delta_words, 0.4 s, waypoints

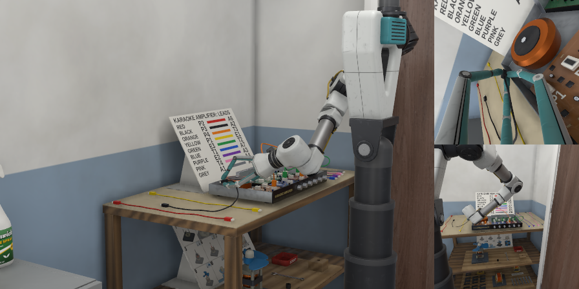R 29 448 2140, -75 45 49, 38 89 -25, 4, tips 0 -16 198, 3 3 198, -4 3 198. Base. Camera 1345, 0 15 99, 100 0 0

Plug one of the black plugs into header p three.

R up 20 close 1t500507498i489493495m510493495 B500500500
